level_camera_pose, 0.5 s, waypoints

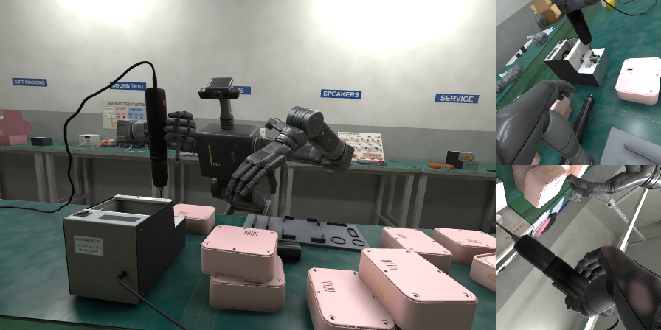R -197 31 529, -40 -5 -92, 92 3 -40, 40, tips 16 21 124, 21 75 126, 4 75 126, -12 75 122, -28 69 109. L 20 169 564, -16 98 8, 79 8 61, 96, tips 15 22 118, 21 -115 119, 4 -116 120, -13 -116 117, -29 -113 96. Base. Camera 303, 1 17 98, 100 -5 0
R451508382460495408592503460040t500500500i500500500m500500500r500500500l500500500 L505542391484598508579508561096t500500500i500500500m500500500r500500500l500500500 B500500500

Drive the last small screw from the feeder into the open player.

R451507383460490409591504460025t498520495i500487498m500494498r500497500 Lt500499500i500501500l500499499
